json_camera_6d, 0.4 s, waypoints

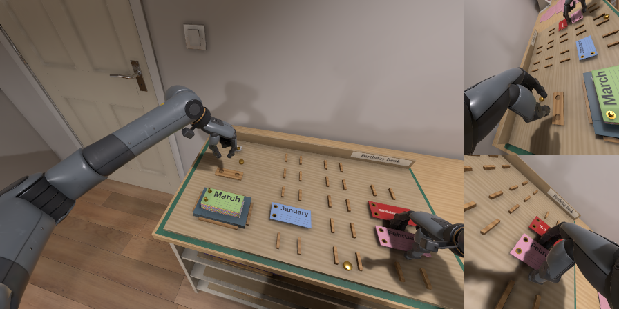R 463 229 525, 0 74 68, 27 -65 71, 65, tips 16 6 124, 27 87 125, 6 87 124, -13 41 66. L -26 -4 641, 0 73 68, -97 17 -18, 7, tips 17 -29 123, 25 -63 125, 6 -44 75, -13 -40 67. Base. Camera 557, 0 -73 -68
{"right": {"position": [0.463, 0.229, 0.525], "rotation": [-0.964, -0.182, 0.193, 0.266, -0.652, 0.710], "gripper": 0.065, "thumb": [0.016, 0.006, 0.124], "index": [0.027, 0.087, 0.125], "middle": [0.006, 0.087, 0.124], "ring": [-0.013, 0.041, 0.066]}, "left": {"position": [-0.026, -0.004, 0.641], "rotation": [0.246, 0.660, -0.710, -0.969, 0.169, -0.179], "gripper": 0.007, "thumb": [0.017, -0.029, 0.123], "index": [0.025, -0.063, 0.125], "middle": [0.006, -0.044, 0.075], "ring": [-0.013, -0.040, 0.067]}, "base": [0.000, 0.000, 0.000]}

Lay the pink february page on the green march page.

{"right": {"position": [0.463, 0.229, 0.525], "rotation": [-0.965, -0.183, 0.186, 0.261, -0.651, 0.713], "gripper": 0.040, "thumb": [0.016, 0.013, 0.124], "index": [0.027, 0.082, 0.125], "middle": [0.006, 0.082, 0.125], "ring": [-0.013, 0.041, 0.066]}, "left": {"position": [-0.027, -0.004, 0.641], "rotation": [0.246, 0.660, -0.710, -0.969, 0.169, -0.179], "gripper": 0.008, "thumb": [0.017, -0.029, 0.123], "index": [0.025, -0.063, 0.125], "middle": [0.006, -0.044, 0.074], "ring": [-0.013, -0.040, 0.066]}, "base": [0.000, 0.000, -0.001]}
